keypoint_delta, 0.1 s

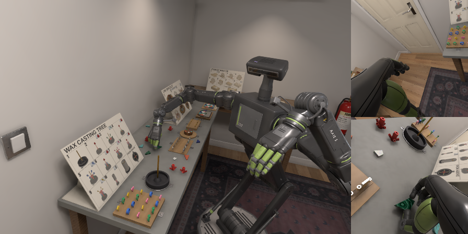R -70 724 1156, -1 100 -1, -15 -1 -99, 14, tips 17 26 107, 17 66 108, 6 44 66, -9 41 59, -21 41 53. L 301 376 540, -1 100 -1, 89 1 45, 96, tips 15 12 123, 21 -106 124, 4 -106 125, -13 -107 122, -28 -104 102. Base. Camera 736, 3 40 92, 100 -7 0

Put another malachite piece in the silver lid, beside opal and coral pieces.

R507460499495500486504500514t500507497i501491496m500500498r499501498l500501499 L500500500501500500500500500 B500500500
